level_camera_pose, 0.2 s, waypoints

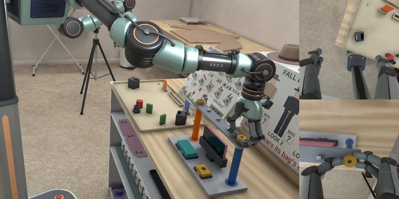R 313 472 792, -1 100 0, 44 0 -90, 21, tips 0 -20 129, 12 17 131, -12 18 131. L -100 426 1588, 0 100 0, 61 0 -79, 126, tips 0 75 145, 12 -74 147, -12 -74 147. Base. Camera 643, 3 41 91, 100 -8 0
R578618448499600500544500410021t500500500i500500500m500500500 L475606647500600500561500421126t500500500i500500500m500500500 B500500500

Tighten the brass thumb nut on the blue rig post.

R579618448500600500493500400006t500508496i500495498m500493497
